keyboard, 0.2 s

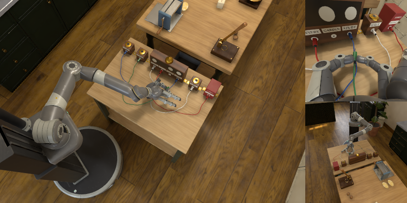R 102 1407 644, 70 60 39, 57 -13 -81, 5, tips 0 -18 159, 30 127 154, 0 10 161, -30 126 155. Camera 1466, 0 93 36, 100 0 0

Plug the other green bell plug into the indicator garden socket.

> a3 f5 w35 q8 x5
